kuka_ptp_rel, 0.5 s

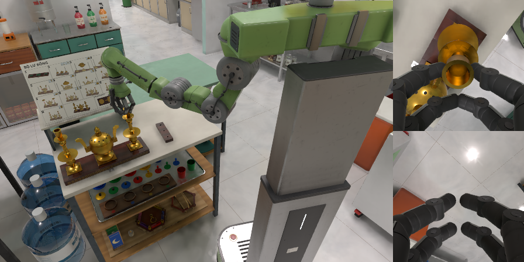R joints 44 -14 51 92 118 156 6, 387 -465 206, 22 -10 -97, 42 91 0, 3, tips 19 -10 146, 18 10 146, -18 10 147, -18 -10 147. L joints 52 22 60 32 118 150 117, 406 614 250, -1 0 -100, -63 -78 0, 22, tips 19 18 146, 18 -20 146, -18 -5 141, -18 5 141. Torso joints 773. Base. Camera -648 470 901, 78 -14 -61, -20 -98 -3

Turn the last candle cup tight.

R: PTP_REL {A1 0.01, A2 0.07, A3 -0.04, A4 -0.04, A5 0.02, A6 -0.02, A7 0.01}
R: GRIP(3.6)
L: PTP_REL {A1 -1.10, A2 4.28, A3 2.67, A4 -11.91, A5 8.10, A6 -10.24, A7 -53.36}
L: GRIP(7.0)
L: SET_thumb({thumb_x -0.3, thumb_y 4.9, thumb_z 4.2})
L: SET_index({index_x 0.0, index_y -5.7, index_z 6.2})
L: SET_middle({middle_x 0.0, middle_y -6.6, middle_z 6.7})
L: SET_ring({ring_x 0.0, ring_y 6.1, ring_z 6.1})
